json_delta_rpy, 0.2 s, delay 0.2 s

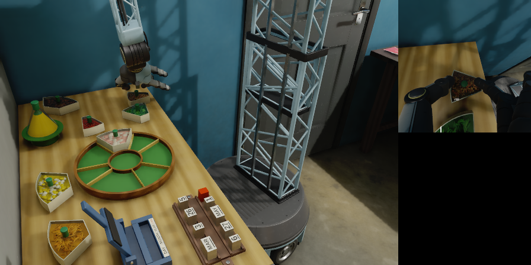R 462 -262 904, -24 -61 -75, -93 36 0, 43, tips 0 -35 176, 30 124 157, 0 32 178, -30 124 157. Camera 983 915 1525, -48 -68 -56, -82 58 0

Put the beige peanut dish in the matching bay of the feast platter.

{"arm": {"position": {"x": 0.0, "y": 0.5, "z": -6.6}, "grip": 0.20, "thumb": {"thumb_x": 0.0, "thumb_y": 1.5, "thumb_z": 0.0}, "middle": {"middle_x": 0.0, "middle_y": -2.8, "middle_z": 0.0}}}
